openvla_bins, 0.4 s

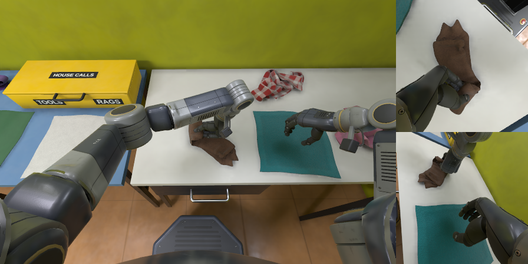R 328 17 597, 0 53 85, -71 -59 38, 40, tips 15 19 125, 21 75 125, 4 74 125, -13 75 122, -28 77 109. L 5 1 689, -81 14 57, -55 -54 -64, 5, tips 16 -32 125, 20 -53 126, 4 -52 126, -13 -48 122, -27 -49 109. Base. Head 0 58. Camera 1405, 0 -53 -85

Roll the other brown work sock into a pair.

130 128 128 128 128 128 107 128 128 128 128 128 128 128 128 128 128 128 128 128 128 128 130 130 129 131 120 137 0 128 128 128 128 128 128 128 129 127 128 128 128 128 128 128 128 128 128 128 128
